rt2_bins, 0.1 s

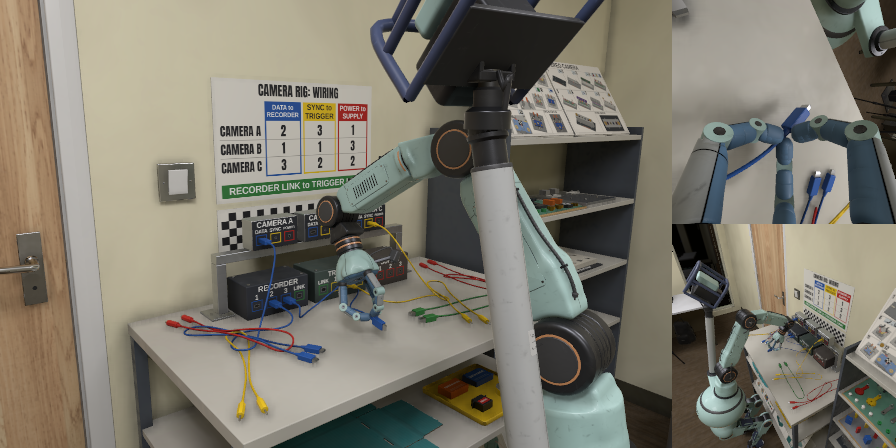R 344 90 890, -55 7 -83, -31 91 28, 7, tips 0 -9 132, 14 9 131, -7 5 133. Base. Camera -403 773 1296, 77 -61 -20, -62 -79 0

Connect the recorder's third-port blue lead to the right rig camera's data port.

0 127 128 132 128 128 128 255 128 128 128 128 128 128 128 128 128 128 128 128
